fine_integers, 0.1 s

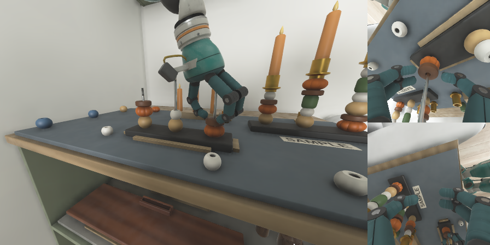R 317 -377 173, 1 -1 -100, -80 60 -1, 36, tips 0 -27 129, 12 26 130, -12 26 130. L 436 -91 67, 4 -32 -95, 89 44 -11, 44, tips 0 31 130, 12 -30 130, -12 -30 131. Base. Head -4 16. Camera 186 -7 132, 96 -7 -27, -7 -100 0
31728,-37726,17327,-14015,28087,-172,3594,0,-2708,12931,1152,2600,13029,-1152,2593,13021,43576,-9072,6696,15201,24845,-3802,4355,0,3093,12950,1152,-2956,13046,-1151,-2989,13061,0,0,0,-695,2726

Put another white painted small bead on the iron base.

31727,-37734,17326,-14014,28086,-173,3650,0,-2731,12942,1152,2648,13022,-1152,2642,13015,43572,-9070,9172,15208,24842,-3797,4344,0,3026,12957,1151,-2914,13041,-1152,-3004,13055,-5,28,0,-695,2726
